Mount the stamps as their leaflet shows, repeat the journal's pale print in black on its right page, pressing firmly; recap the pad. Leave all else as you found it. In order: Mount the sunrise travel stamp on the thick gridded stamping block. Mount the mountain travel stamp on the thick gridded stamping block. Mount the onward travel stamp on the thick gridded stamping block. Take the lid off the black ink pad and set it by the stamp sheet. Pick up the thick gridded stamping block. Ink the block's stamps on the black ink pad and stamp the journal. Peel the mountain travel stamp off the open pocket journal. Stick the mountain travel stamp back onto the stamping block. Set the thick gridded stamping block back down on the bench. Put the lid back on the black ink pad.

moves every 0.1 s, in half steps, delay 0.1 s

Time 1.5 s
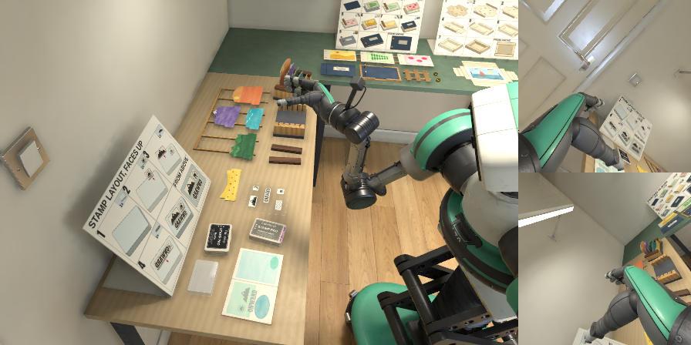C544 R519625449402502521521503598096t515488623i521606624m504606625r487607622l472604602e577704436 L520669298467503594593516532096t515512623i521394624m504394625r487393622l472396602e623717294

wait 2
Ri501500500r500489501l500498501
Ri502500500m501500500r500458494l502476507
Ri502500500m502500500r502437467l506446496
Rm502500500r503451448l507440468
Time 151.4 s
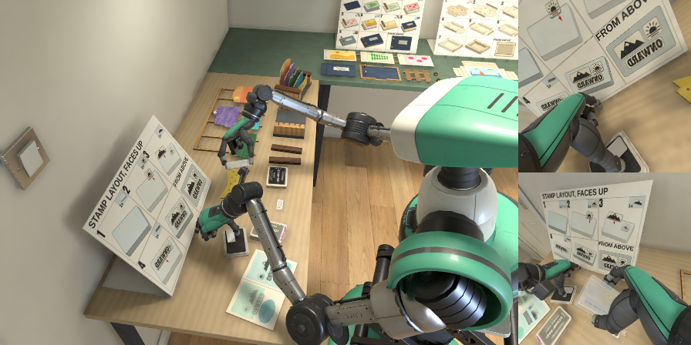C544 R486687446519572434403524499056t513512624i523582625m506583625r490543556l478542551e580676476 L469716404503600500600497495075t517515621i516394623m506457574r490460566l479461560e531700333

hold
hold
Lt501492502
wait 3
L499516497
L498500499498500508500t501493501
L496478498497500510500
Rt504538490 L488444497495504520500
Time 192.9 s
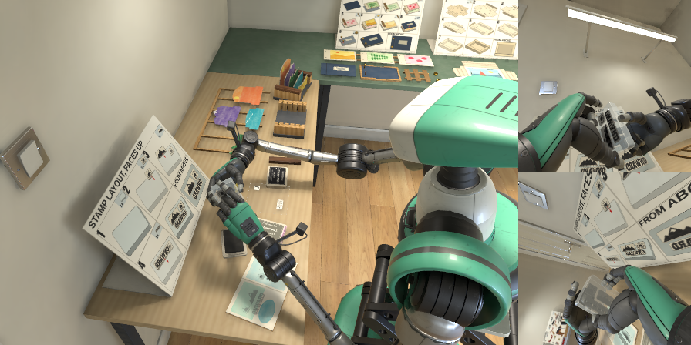C544 R481682409525488404411537472056t514512624i524583625m506583625r490543556l478542551e574692455 L482681408451525583539592495072t515512623i516394623m506457574r490460566l479461560e568719307

hold
hold
hold
hold
hold
hold
hold
L502500501
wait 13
Lt499490502i499511502
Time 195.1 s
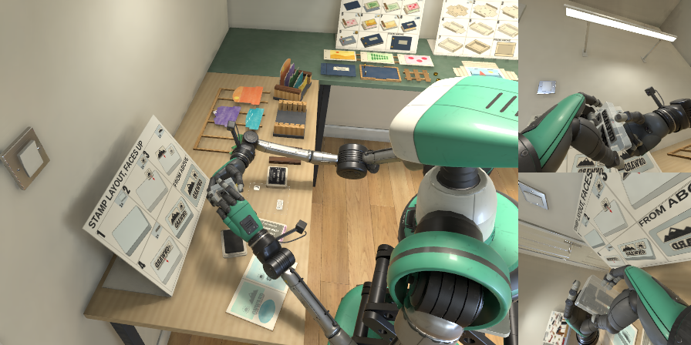C544 R481682409525488404411537472056t514512624i524583625m506583625r490543556l478542551e574692455 L482681409451525583539592495072t515512623i516394623m506457574r490460566l479461560e568719309

hold
Lt500494501i500509501
Lt500496501i500504501
Lt500486502i500513502m500500498r500500498l500500498
Lt500476503i501522502m500500497r500500497l500500497
Lt500472502i501525501m500500497r500500497l501500497
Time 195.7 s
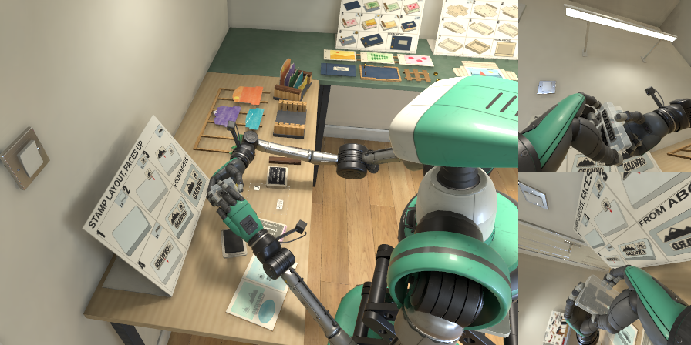C544 R481682409525488404411536472056t515512624i524583625m506583625r490543556l478542551e574692455 L482681409451526583539592495063t515507624i515403625m506457574r490460566l479461560e568719309

Lt501473502m500500497r500500497l501499497
Lm500500497r500500497
Lm500500497r500500497l500500498
Lm500500497r500500497l500500498
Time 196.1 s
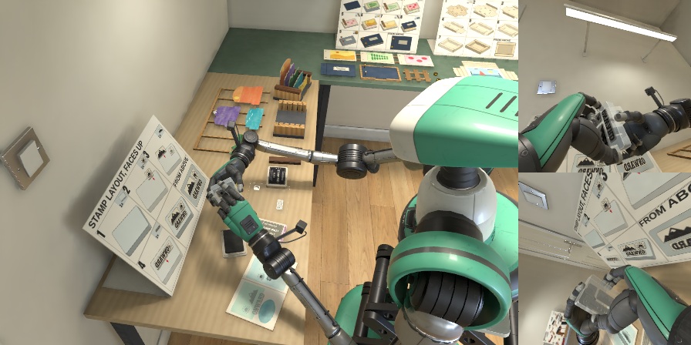C544 R481682409525488404411536472056t515512624i524583625m506583625r490543556l478542551e574692455 L482681409451526583539592495060t515505624i515404625m506456570r490460562l479460556e568719309

Rt502524496i499488499m500488498
Rt500504500i500498500m500498500 Lt500474502i502525501m500500497r500499497l500499498
Rt500499500i500501500m500501500
Rt500499500i500501500m500501500
Rt500499500i500502500m500502500 Li501525501m500499498r499499499l500499499
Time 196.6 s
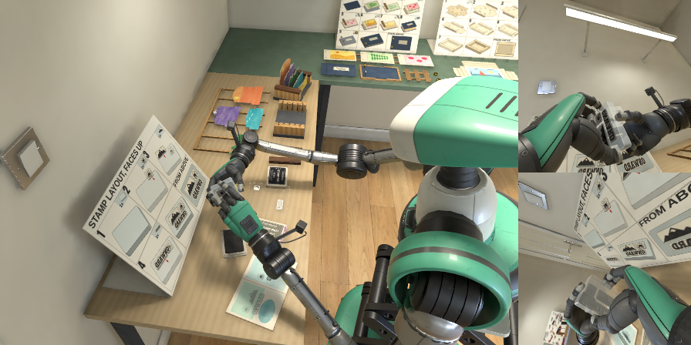C544 R481682409525488404411536472059t515510624i524584625m506584625r490543556l478542551e574692455 L482681409451526583539592495060t515505624i515404625m506456565r491459557l479460552e568719309

Rt500498500i500502500m500502500
Rt500492500i500507500m500507500r500498502l500499502
Rt500489500i500512500m500512500r500499504l500499503 Lr500499499
Rt500491500r500497504l501497504
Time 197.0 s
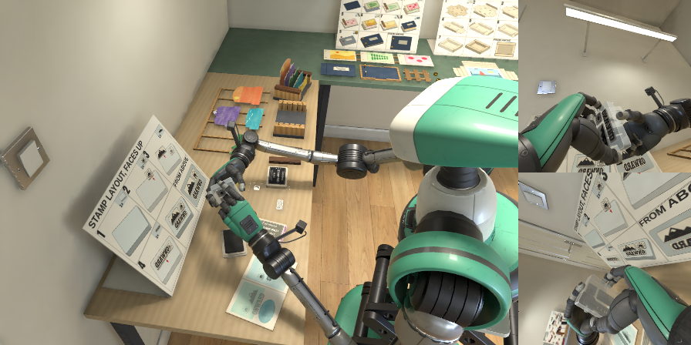C544 R481682409525488404411536472070t515504624i524590626m506590626r490542557l478541552e574692455 L482681409451526583539592495061t515505624i515404625m506455563r490458557l478459551e568719309

Ri500504500m500504500r500499505l501499505
Ri500499500m500499500r500500504
Rr500500504l500500503
R499500506t500501500r500500502
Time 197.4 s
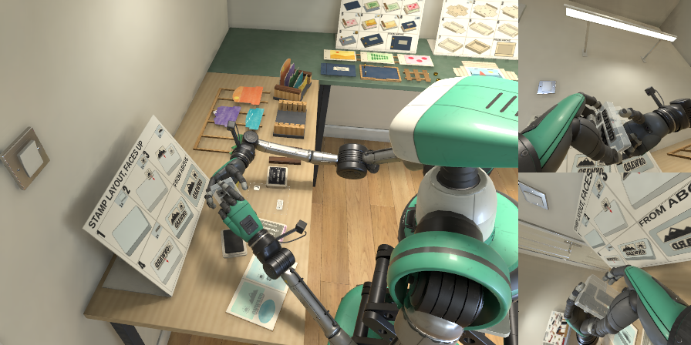C544 R481682409525488404411537472083t515497624i524596626m506596626r490541563l479539557e574692455 L482681409451526583539592495061t515505624i515404625m506455563r490458556l478459551e568719309

R497502525500502500500r500500502l500500502
R495504547498504499500r500500502 L501498494497500501500
R494504564498506499500 L501498485495502502500
R495506571502506501500 L502498477488504501500
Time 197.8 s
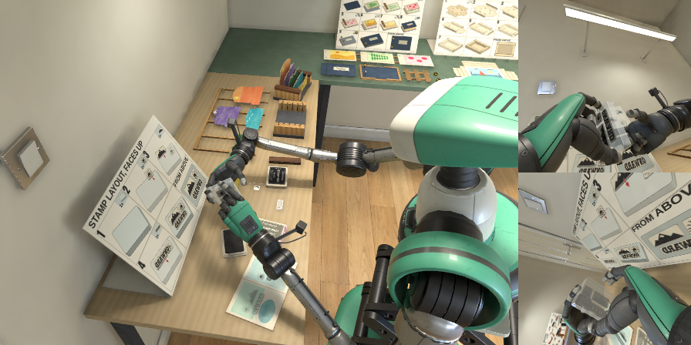C544 R480683415523487404411537473082t515498624i524595626m506596626r490540566l478539559e574691456 L482681408451526583539592494061t515505624i515404625m506455563r490458556l478459551e568719309

R503508572512504503500 L500500478477506502500t502474502
R514510564522502506500e512480539 L498504481468510502500
R523512549531500508500 L494506484465512503500
R529514536538500509500 L493510481463512502500
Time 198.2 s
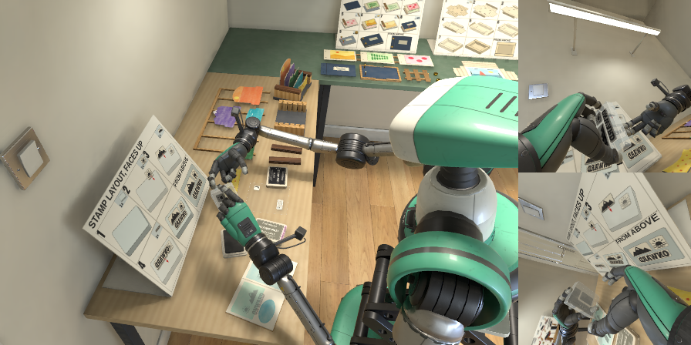C544 R481685429521498402409537480082t515499624i524595626m506596626r490540566l478539559e575687462 L482682404454540580537590476061t515505624i515404625m506455563r490458556l478459551e561714297

R532512531540498510500 L494510480463512502500
R535514530540498510500 L494512480462512502500
R535514530540498510500 L492514479461514503500
R535514530540498510500 L492516476463514504500
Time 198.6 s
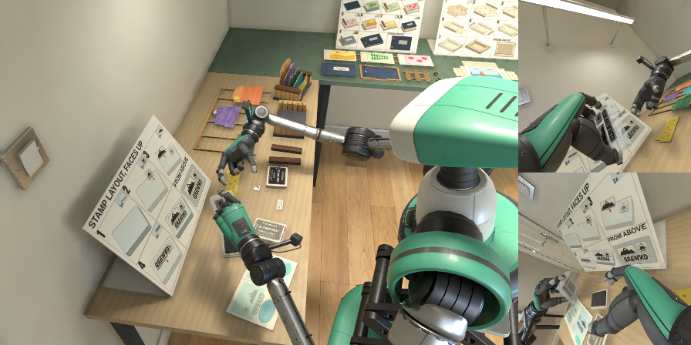C544 R487690435521526406407534489082t515499624i524595626m506596626r490540566l478539559e581686470 L480686399460559570533581451061t516505624i515404625m506455563r490458556l478459551e547697282

R533512529540496510500 L491518473463516504500
R534512527541496511500 L491518473463516504500
R534514527541498511500 L486516469463516504500
R534516527540498510500 L487518467464516505500
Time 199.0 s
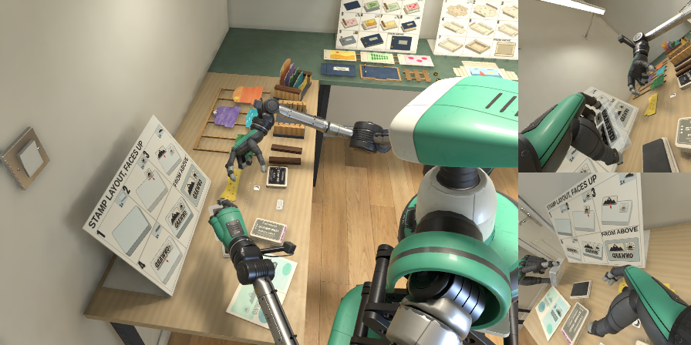C544 R494694442519553418404529496082t515499624i524595626m506596626r490540566l478539559e588685477 L478691393464574556524566429061t516505624i515404625m506455563r490458556l478459551e536673273

R534516527540498510500 L487516467464516505500
R534514527540498510500 L488518470465516503500
R534514525540498510500 L485520471463518502500
R534516525540496508500 L481524466463518502500
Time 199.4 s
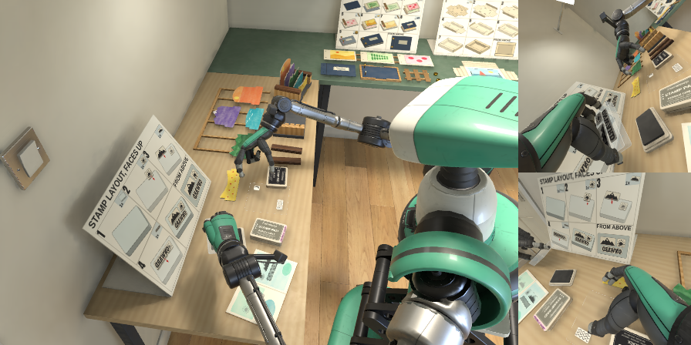C544 R501698448515575436402522502082t515499624i524595626m506596626r490540566l478539559e596684482 L474695385466585540514547413061t516505624i515404625m506455563r490458556l478459551e533661271

R534518525540496508500 L476526462465520503500
R534516527540498510500 L472530456465520503500
R534518525540498510500 L472532456466518506500
R534518525540498510500 L473532458466518506500e483494516
